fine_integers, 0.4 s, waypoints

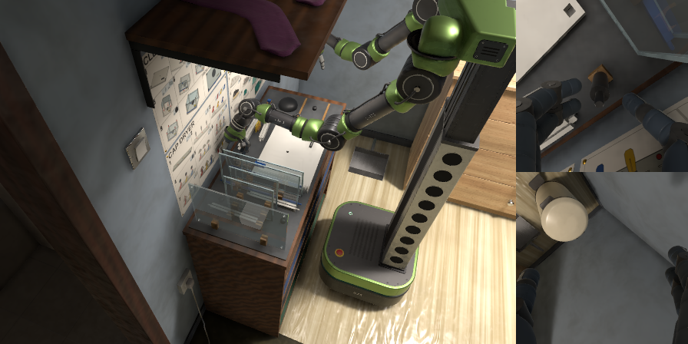R 560 -566 918, 16 -51 -84, 82 -40 41, 126, tips 0 -75 146, 12 74 147, -12 74 147. L 683 200 892, -1 0 -100, 71 70 -1, 41, tips 0 30 145, 12 -29 147, -12 -29 147. Base. Camera 185 1222 2105, 23 -60 -76, -93 -36 0
56038,-56552,91801,22471,12684,-1536,12610,0,-7486,14558,1151,7365,14673,-1152,7365,14673,68252,19961,89213,-12080,-28921,53,4141,0,2980,14544,1152,-2871,14653,-1152,-2872,14653,0,0,0

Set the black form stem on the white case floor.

56043,-56524,91835,22527,12796,-1543,12610,0,-7483,14560,1151,7360,14675,-1152,7360,14675,68252,19961,87013,-11989,-29062,-50,4111,0,2962,14516,1151,-2906,14659,-1152,-2906,14659,-31,22,1
